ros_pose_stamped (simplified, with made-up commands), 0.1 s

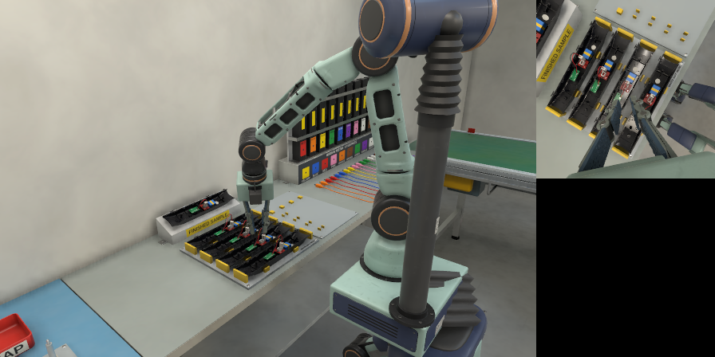R 397 85 902, 19 -21 -96, -73 -68 1, 22. Base. Camera -306 800 1448, 63 -68 -37, -74 -67 -3
pose: {position: {x: 0.3974, y: 0.0855, z: 0.9021}, orientation: {x: 0.909, y: -0.392, z: 0.130, w: 0.062}}
gripper: {position: 0.0220}
base: {forward: 0.0000, left: 0.0000, turn_left: 0.000}

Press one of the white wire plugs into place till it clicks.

pose: {position: {x: 0.4090, y: 0.0824, z: 0.9021}, orientation: {x: 0.939, y: -0.315, z: 0.126, w: 0.052}}
base: {forward: 0.0000, left: -0.0001, turn_left: 0.000}
